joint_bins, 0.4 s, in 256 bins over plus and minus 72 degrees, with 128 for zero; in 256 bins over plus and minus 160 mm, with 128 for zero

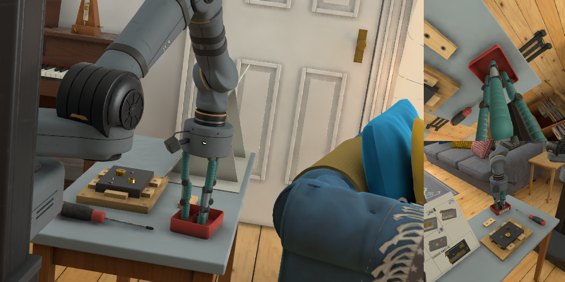R joints 70 -51 45 100 -11 41 -30, 479 -274 28, -1 0 -100, 0 -100 0, 34. Torso joints 676. Camera -883 -416 529, 97 9 -24, 13 -98 12

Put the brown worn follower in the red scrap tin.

129 127 116 124 122 148 123 120 128
